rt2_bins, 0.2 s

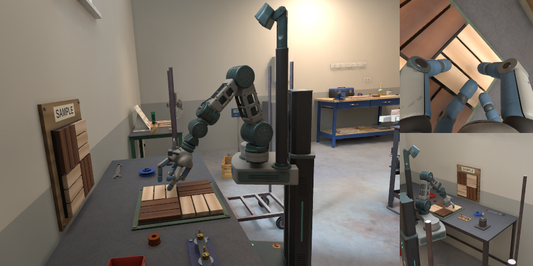R 423 353 62, 49 16 -86, 32 -95 0, 80, tips 0 -50 157, 41 0 158, 0 49 157, 13 0 136. Base. Camera 98 1352 467, 18 -97 -19, -98 -17 -6

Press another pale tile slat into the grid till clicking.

0 146 134 122 127 130 128 127 128 128 128 128 128 128 128 128 128 128 128 128 128 128 128
